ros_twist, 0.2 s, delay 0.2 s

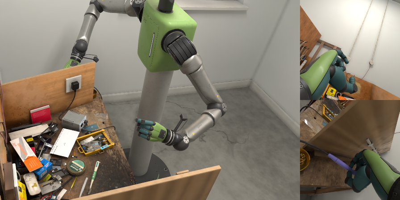R 470 -127 84, 36 11 -93, 33 91 24, 2, tips 18 34 106, 19 57 108, 6 45 65, -10 42 58, -22 41 52. L 327 429 308, 72 -70 2, -50 -53 -69, 27, tips 16 -17 107, 16 -76 108, 6 -44 74, -10 -40 66, -21 -39 60. Camera 766 1231 1128, -41 -68 -61, -90 39 17

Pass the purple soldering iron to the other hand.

right_twist: {linear: {x: -0.048, y: -0.016, z: 0.170}, angular: {x: 0.69, y: -0.10, z: 0.15}}
right_gripper: {position: 0.000}
right_thumb: {thumb_x: 0.004, thumb_y: 0.010, thumb_z: -0.006}
right_index: {index_x: 0.005, index_y: -0.006, index_z: -0.007}
right_middle: {middle_x: 0.000, middle_y: 0.000, middle_z: -0.005}
right_ring: {ring_x: 0.000, ring_y: 0.000, ring_z: 0.000}
right_little: {little_x: 0.000, little_y: 0.000, little_z: -0.005}
left_twist: {linear: {x: 0.049, y: -0.156, z: 0.045}, angular: {x: 0.50, y: -0.38, z: -0.34}}
left_gripper: {position: 0.022}
left_thumb: {thumb_x: -0.002, thumb_y: -0.003, thumb_z: -0.001}
left_index: {index_x: 0.001, index_y: 0.008, index_z: 0.001}
left_middle: {middle_x: 0.005, middle_y: 0.000, middle_z: 0.001}
left_ring: {ring_x: 0.000, ring_y: 0.000, ring_z: 0.000}
left_little: {little_x: -0.002, little_y: -0.001, little_z: -0.005}
